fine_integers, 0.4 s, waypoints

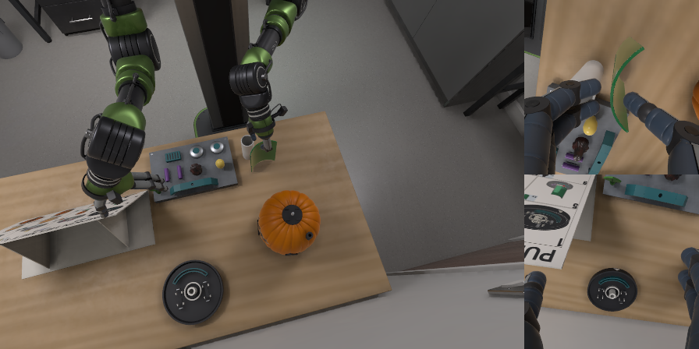R 584 -300 298, 0 0 -100, -28 96 0, 126, tips 0 -75 146, 12 74 147, -12 74 147. L 434 49 163, -5 -2 -100, 96 26 -5, 22, tips 0 20 146, 12 -19 146, -12 -19 146. Base. Camera 840 -45 959, -35 9 -93, 23 97 1
58442,-30037,29814,4441,-31078,-42,12610,0,-7487,14558,1151,7366,14673,-1152,7365,14673,43351,4927,16286,-18922,-24702,674,2184,0,2036,14559,1152,-1858,14633,-1151,-1858,14633,0,0,0

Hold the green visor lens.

58454,-30032,29808,4441,-31078,-44,12610,0,-7483,14560,1151,7360,14675,-1151,7360,14675,43310,5058,13676,-18952,-24689,668,2234,0,1987,14496,1152,-1893,14643,-1152,-1893,14643,-9,-17,-1
